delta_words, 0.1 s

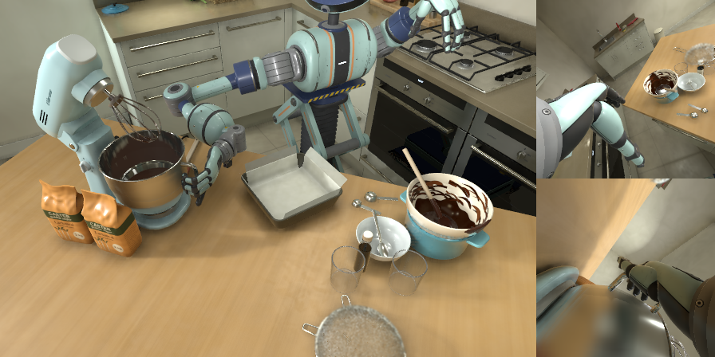R -254 648 725, -94 -1 -34, 34 -1 -94, 0, tips 65 95 80, 23 66 96, 4 68 102, -12 64 97. L 404 384 951, 0 100 0, -54 0 84, 96, tips 15 12 123, 21 -106 124, 4 -106 125, -13 -107 122. Camera 780, -2 66 75, 100 3 0

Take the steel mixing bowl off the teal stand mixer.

R left 1 up 1 near 2 open 1t500500500i499491490m500490489r500491489 L right 0
